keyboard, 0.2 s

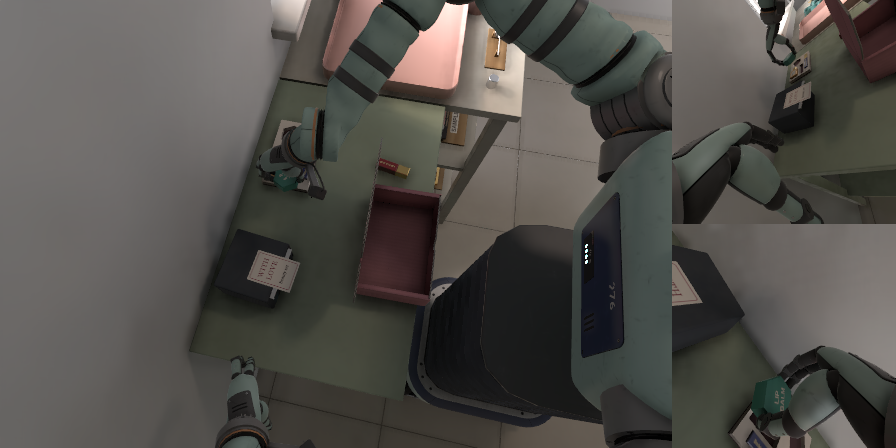R -112 706 371, 9 99 12, -98 7 17, 42, tips 13 10 104, 18 65 105, 3 65 105. L -134 686 -18, 0 100 0, 38 0 -92, 81, tips 13 10 103, 18 -89 104, 3 -90 105. Base. Camera 819, -1 93 36, 100 2 0

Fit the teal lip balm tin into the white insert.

R> a3 f11 w51 i1 e1 j1 x15
